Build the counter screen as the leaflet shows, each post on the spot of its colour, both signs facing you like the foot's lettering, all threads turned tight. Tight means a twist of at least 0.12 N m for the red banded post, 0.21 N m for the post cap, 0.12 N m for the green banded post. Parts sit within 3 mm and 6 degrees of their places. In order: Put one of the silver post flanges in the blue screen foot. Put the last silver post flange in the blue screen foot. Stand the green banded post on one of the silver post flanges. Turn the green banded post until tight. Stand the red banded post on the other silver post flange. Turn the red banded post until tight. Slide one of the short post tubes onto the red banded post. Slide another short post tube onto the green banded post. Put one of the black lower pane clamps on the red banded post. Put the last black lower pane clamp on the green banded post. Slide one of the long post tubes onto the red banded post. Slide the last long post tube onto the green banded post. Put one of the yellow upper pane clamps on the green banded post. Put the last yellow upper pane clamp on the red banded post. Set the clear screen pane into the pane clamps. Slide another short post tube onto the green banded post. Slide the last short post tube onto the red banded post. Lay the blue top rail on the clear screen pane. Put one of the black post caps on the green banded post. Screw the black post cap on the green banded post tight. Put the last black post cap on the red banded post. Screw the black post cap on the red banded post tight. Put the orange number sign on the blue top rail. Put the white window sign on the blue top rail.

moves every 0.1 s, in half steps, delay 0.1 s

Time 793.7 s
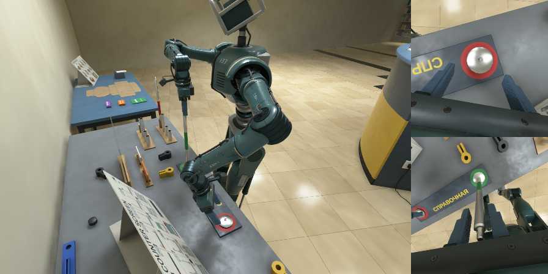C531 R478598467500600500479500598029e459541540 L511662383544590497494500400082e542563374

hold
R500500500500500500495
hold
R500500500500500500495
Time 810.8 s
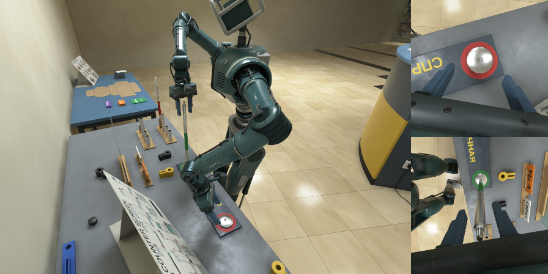C531 R477599468500600500416500446044e474512536 L511662383544590497494500400082e542563374

R500430500e515472518
R500414500e518466520
R497416508500498500500
R481434540500488500500
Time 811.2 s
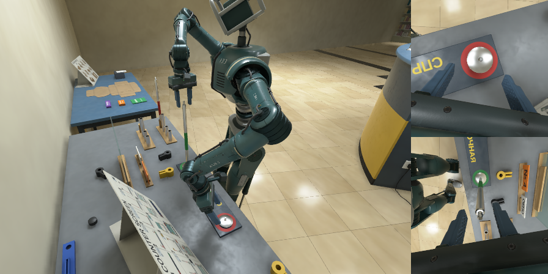C531 R477586467500600500416500446044e477508539 L511662383543590497494500400082e542563374

R463456574500478500500
R454468593500472500500
R453472596500472500500e487498596
R455476595502472499500e492504594
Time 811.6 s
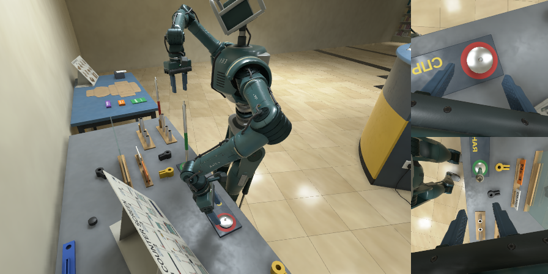C531 R471575480500600500424500435044e474505555 L511662383544590497494500400082e542563374

R453480596502470499500e492510594
R453482596500470500500e494516593
R452486597500470500500e499520590
R454490598502470499500
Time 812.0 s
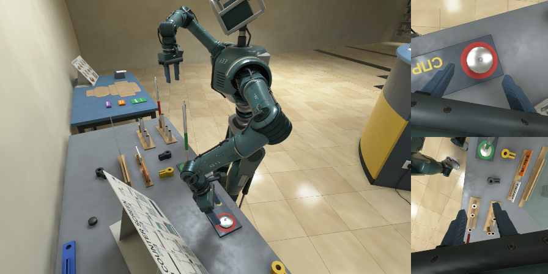C531 R461570501500600499440500420044e473507575 L511662383543590497494500400082e542563374

R454492598502470499500
R454496598500472500500
R452500598500472500500e514530575
R452502598502470499500
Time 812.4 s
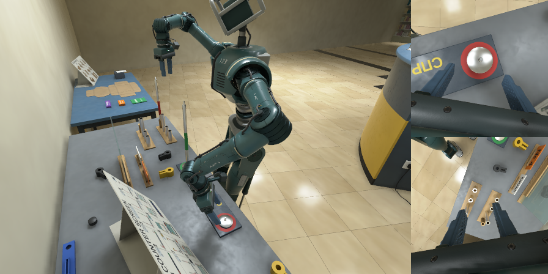C531 R451568521500600499458500409044e474513594 L511662383544590497494500400082e542563374

R453506596501470502500
R453510596500470500500
R452514598500470500500e520534553
R454516598500470500500
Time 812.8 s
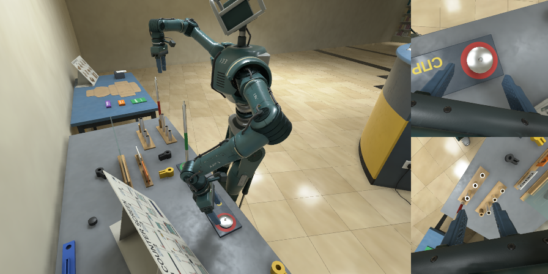C531 R441569542500600500479500402044e477521608 L511662383543590497494500400082e542563374

R455520595500470500500
R454524593500470500500
R453526594501472502500
R455530595501472502500e517526527
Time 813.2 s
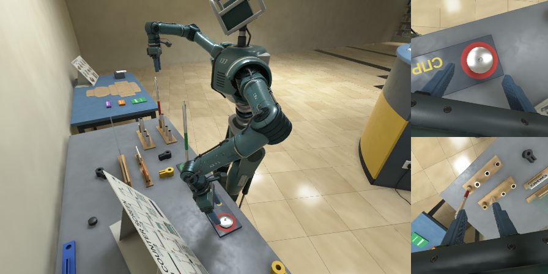C531 R430573563501600499502499400044e481529618 L511662383543590497494500400082e542563374

R460530586501472502500e514520520
R474520554
R490508518502494499500
hold
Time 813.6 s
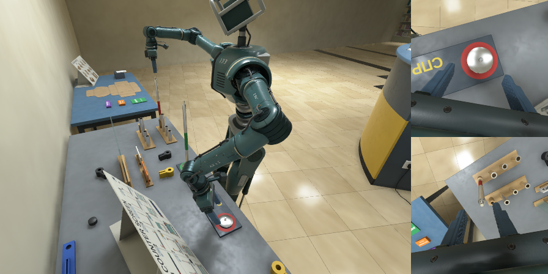C531 R422578580500600500519500402044e484534623 L511662383544590497494500400082e543563374

hold
hold
hold
R498528495
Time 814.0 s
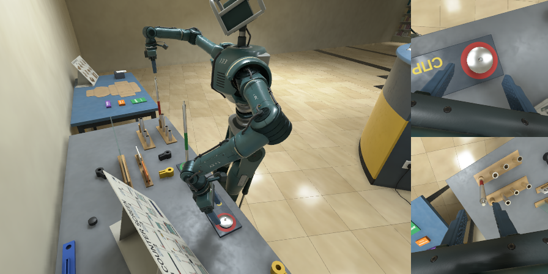C531 R422579580500600500520500402044e484534622 L511662383544590497494500400082e543563374

R496556491
R497570493498500501500
R498566495499500503500
R500562496
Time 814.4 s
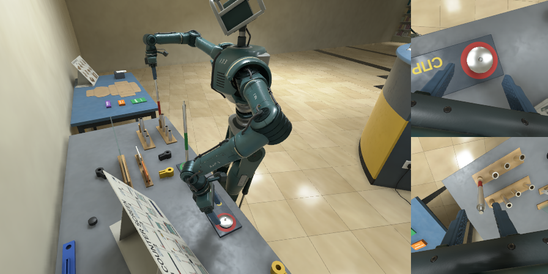C531 R421590578500600500520500402044e483537623 L511662383544590497494500400082e543563374

R499558498e496514502
R500546500
R500530500
R500514500
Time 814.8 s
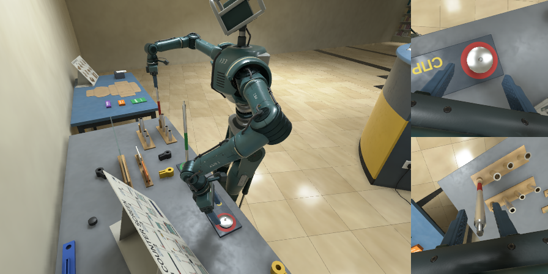C531 R421601578499600500520500402044e482541623 L511662383544590497494500400082e542563374

hold
hold
R502500499500500500460
R500500500500500500460
R500500500500500500460
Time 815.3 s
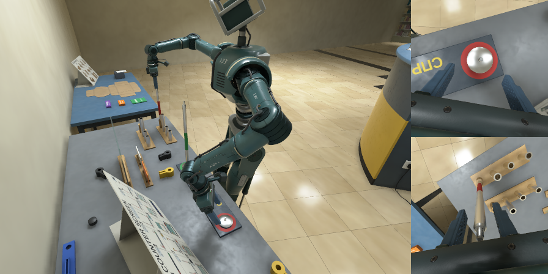C531 R421602578499600500520500402043e482542624 L511662383544590497494500400082e542563374

R500500500500500500466
hold
hold
hold
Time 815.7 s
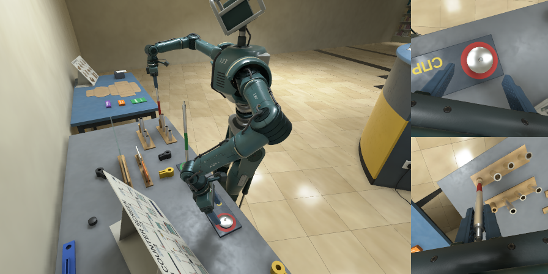C531 R421602578499600500520500402015e482542624 L511662383544590497494500400082e542563374

hold
R500476500 L490470526
R500452500 L478442554
R500438500 L474430564
R500438500 L473430563
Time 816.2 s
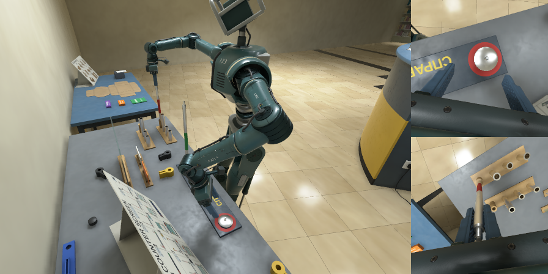C531 R421597578499600500520500402015e482540623 L509656388543590497493500400082e543562374

R499438498e501474493 L473430563
R499438498e500472491 L474434560
R498428501e502472490 L486460537
R498414501e501470487 L496486515
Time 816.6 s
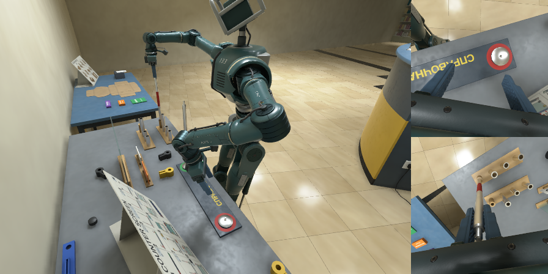C531 R421584578500600500520500402015e483536622 L503641402543590497494499400082e541561374

R499404498e499466483
R499404498e498466481
R500406500e497466479
R500414500e496466477
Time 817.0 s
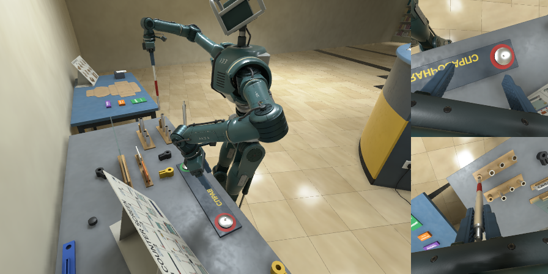C531 R421565578499600500520500402015e482529619 L503639403543590497494500400082e541561374

R499444498498500501500e498478486
Re499492494
hold
hold
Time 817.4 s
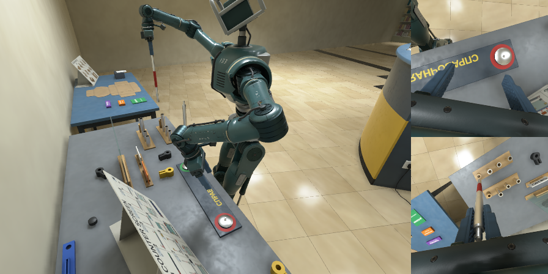C531 R421553578499600500519500402015e482524616 L503639403543590497494500400082e541561374

hold
B498503506
B495509518
B492515531
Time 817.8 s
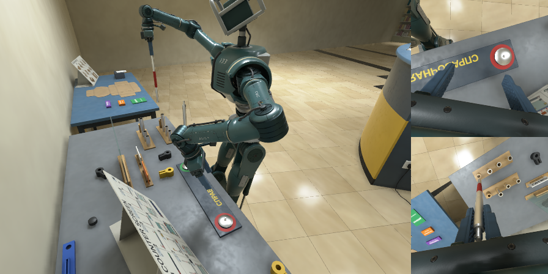C531 R421553577499600500520500402015e482524615 L503639403544590497494500400082e542561373

B489520543
B486524553
L502500499 B483528562
B481531570
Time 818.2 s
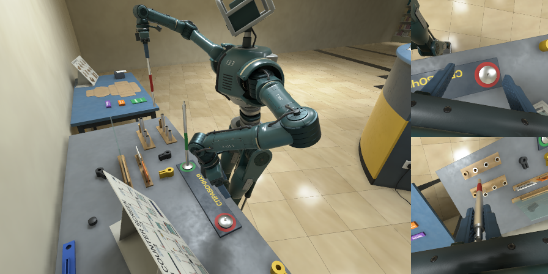C531 R419553554499600500531500405015e475524599 L522639391544590502506500400082e563561366

B480533575
B479534577
B478534577
B479534576
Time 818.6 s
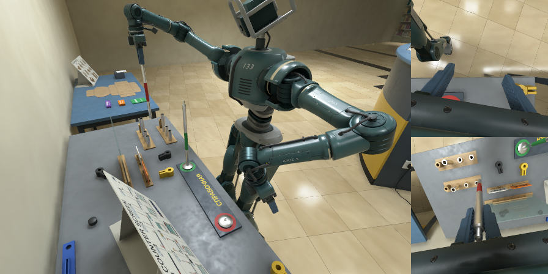C531 R423553512500600500551500414015e468524568 L558639375542590512528500404082e605561360

B480532572
B482529565
B484525557
B488521548
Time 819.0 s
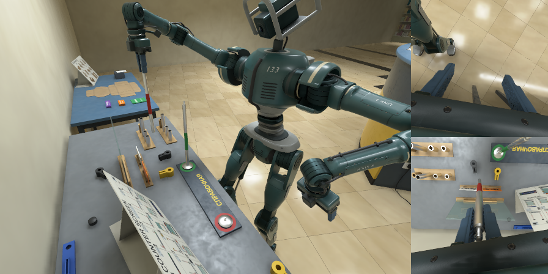C531 R436553473499600500568500427015e468524537 L598639368538590521547500412082e646561363

B491516537
B494511524
B497505511
hold
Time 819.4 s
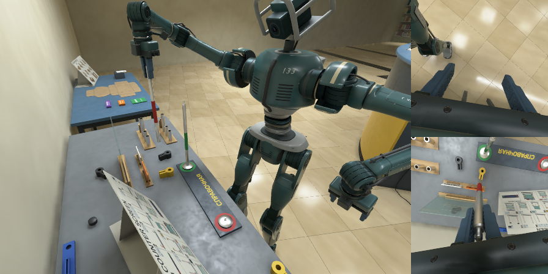C531 R446553453499600500576500435015e470524521 L619639368536590525557500418082e667561369

hold
hold
hold
hold
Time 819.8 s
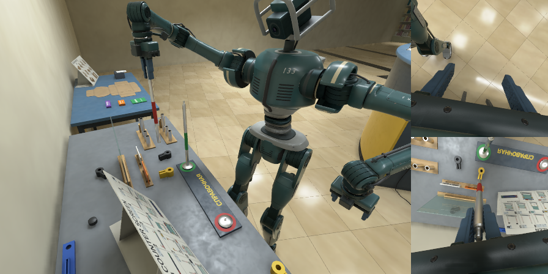C531 R446553453500600499577500436015e470524521 L619639368536590525558500418082e667561369

hold
hold
R509512456500486500500
R517524411500470500500
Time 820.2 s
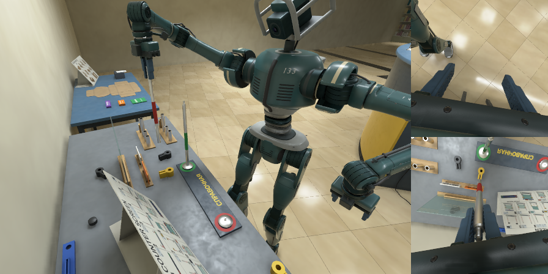C531 R446553452500600499577500436015e470524521 L619639368536590525558500418082e668561369

R523532391500464500500
R526534394500462500500
R532532402498462501500e508502417
R538532406498462501500e515502421
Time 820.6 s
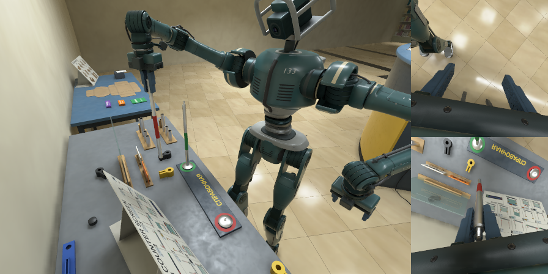C531 R452561430500600500591500460015e470525504 L619639368536590525558500418082e668561369

R545532409498462501500e515508423
R551534413500462500500e518512424
R553534419500462500500e521514429
R560532424498462501500e522514433
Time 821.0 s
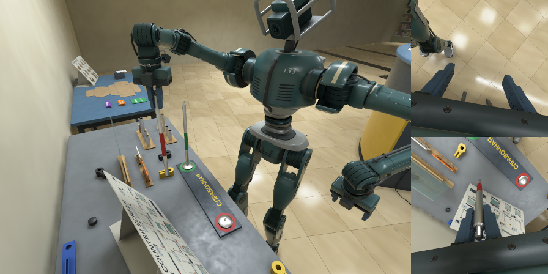C531 R462568411500600500599500487015e473526487 L619639368536590525558500418082e668561369

R564532429498462501500e525514438
R569532434500462500500e528514441
R574532440499462498500e528516446
R580532444499460498500e530516449
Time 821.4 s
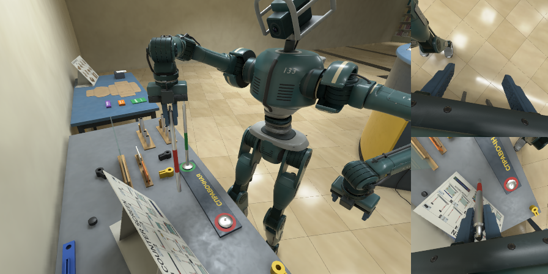C531 R476575396500600500599500515015e478529473 L619639368536590525558500418082e668561369

R585532450500462500500e532514450
R589532455500462500500e534514454
R596534461500462500500e535514456
R601532465500462500500e536514457
